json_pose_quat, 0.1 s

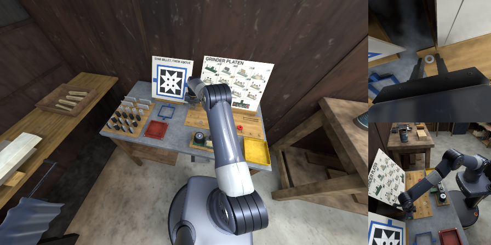R 646 253 20, 0 0 -100, -1 -100 0, 31. Base. Camera 13 171 703, 57 13 -81, 22 -97 0
{"arm": {"position": [0.646, 0.253, 0.020], "rotation": [0.002, 1.000, -0.005, -0.001], "gripper": 0.031}, "base": [0.000, 0.000, 0.000]}

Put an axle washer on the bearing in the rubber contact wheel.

{"arm": {"position": [0.646, 0.254, 0.020], "rotation": [0.002, 1.000, -0.005, -0.002], "gripper": 0.013}}
